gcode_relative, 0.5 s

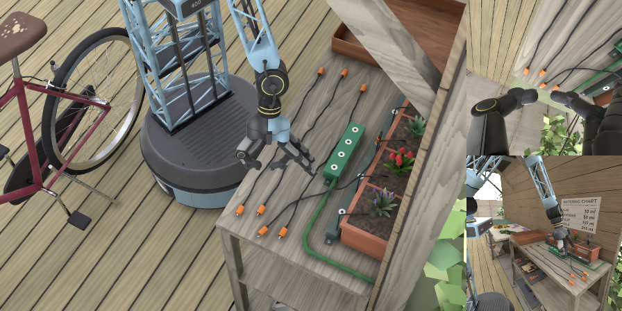R 679 -219 141, 22 -30 -93, 64 76 -9, 21, tips 0 -23 158, 30 125 157, 0 21 160, -30 125 157. Camera 1364 -739 1506, -47 29 -83, 62 78 -8

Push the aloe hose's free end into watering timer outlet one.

G91 G1 X32.4 Y-49.4 Z-33.6 A18.8 B-1.9 C-18.6 S20.6
